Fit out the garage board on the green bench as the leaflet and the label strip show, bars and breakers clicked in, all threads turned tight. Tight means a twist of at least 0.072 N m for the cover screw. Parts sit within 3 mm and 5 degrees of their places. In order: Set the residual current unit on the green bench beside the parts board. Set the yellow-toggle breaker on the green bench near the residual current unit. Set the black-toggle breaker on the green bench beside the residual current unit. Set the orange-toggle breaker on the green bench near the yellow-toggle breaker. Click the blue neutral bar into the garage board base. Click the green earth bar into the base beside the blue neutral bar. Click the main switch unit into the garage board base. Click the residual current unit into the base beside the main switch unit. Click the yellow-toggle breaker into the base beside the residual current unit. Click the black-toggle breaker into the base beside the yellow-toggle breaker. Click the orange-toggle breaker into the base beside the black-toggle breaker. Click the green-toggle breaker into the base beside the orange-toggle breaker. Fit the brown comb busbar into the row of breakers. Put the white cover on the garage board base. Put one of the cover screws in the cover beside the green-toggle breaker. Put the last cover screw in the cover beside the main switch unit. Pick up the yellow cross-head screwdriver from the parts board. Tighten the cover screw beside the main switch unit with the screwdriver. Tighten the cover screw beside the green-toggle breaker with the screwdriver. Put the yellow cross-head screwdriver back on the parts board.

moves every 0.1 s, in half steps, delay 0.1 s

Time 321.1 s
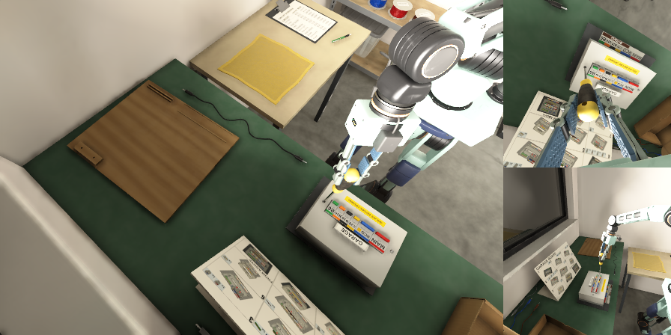C565 R564621301495596474600502491031e643526347

R507510497502618497500e563502464
R508510495502618497500e561516446
R506510494502618497500e555534428
R505510492501618498500e549552413
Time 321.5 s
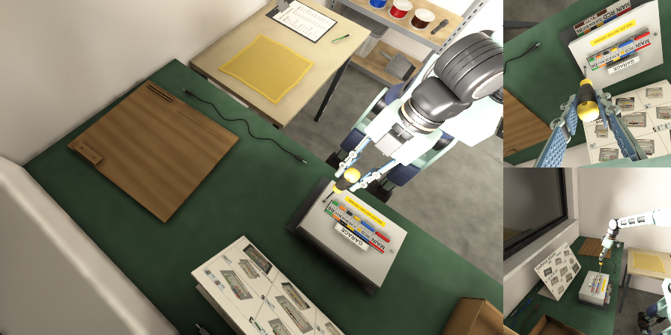C565 R565621301476596489547501412031e660528337

R504508490503618499500e535568404
R501508491503618499500e517582402
R498508492502618501500e497588412
R495506492502618501500e475588424
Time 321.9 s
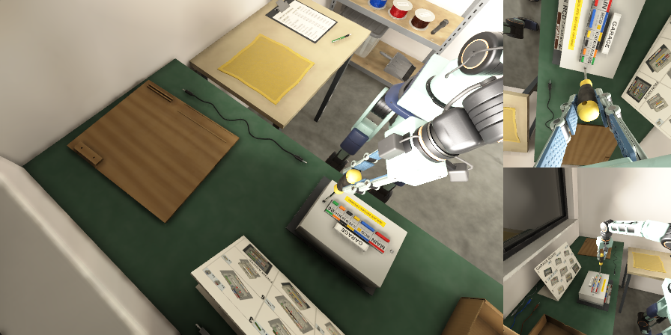C565 R566621298477597511463502407031e664544318

R494506494502618501500e453584439
R493506496502618501500e435576456
R494506498503618502500e425566473
R494506498504616500500
